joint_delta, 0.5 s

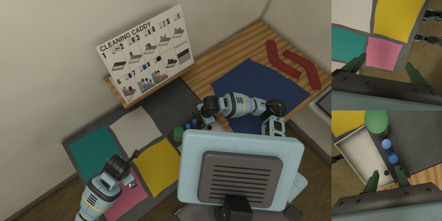R joints 95 58 -68 117 83 -96 -20, 450 -274 175, 3 5 -100, 97 -24 2, 45. L joints 104 42 -58 116 92 -116 -18, 436 202 285, 0 0 -100, -100 0 0, 110. Torso joints 416. Base. Camera 259 123 1210, 32 -24 -92, -60 -80 0

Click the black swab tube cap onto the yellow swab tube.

R449597528597499568701500 B500500500
